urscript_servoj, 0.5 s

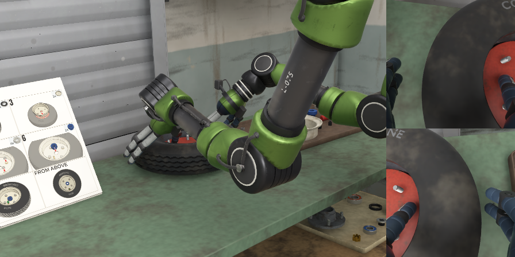R joints -2 20 87 41 -73 78, 724 -133 59, 61 0 -79, 0 -100 1, 92, tips 0 -55 145, 12 54 147, -12 54 147. L joints -6 21 86 38 -70 81, 724 94 60, 61 0 -79, 0 -100 -1, 126, tips 0 75 145, 12 -73 147, -12 -74 147. Torso joints 629. Base. Camera -338 877 505, 72 -63 -29, -67 -74 -4
servoj([-0.0346, 0.3576, 1.5117, 0.7109, -1.2777, 1.3540]) # right
rq_move(68) # right
set_thumb([0.000, -0.055, 0.145]) # right
set_index([0.012, 0.054, 0.147]) # right
set_middle([-0.012, 0.054, 0.147]) # right
servoj([-0.1125, 0.3628, 1.5062, 0.6670, -1.2264, 1.4153]) # left
rq_move(0) # left
set_thumb([0.000, 0.075, 0.145]) # left
set_index([0.012, -0.073, 0.147]) # left
set_middle([-0.012, -0.074, 0.147]) # left
set_torso([0.629])
set_base([0.000, 0.000, 0.0000])

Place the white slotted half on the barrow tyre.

servoj([-0.0367, 0.3686, 1.5656, 0.6983, -1.3258, 1.3988]) # right
rq_move(67) # right
servoj([-0.1125, 0.3724, 1.5492, 0.6562, -1.2680, 1.4494]) # left
set_thumb([0.000, 0.074, 0.146]) # left
set_index([0.012, -0.074, 0.146]) # left
set_middle([-0.012, -0.073, 0.147]) # left
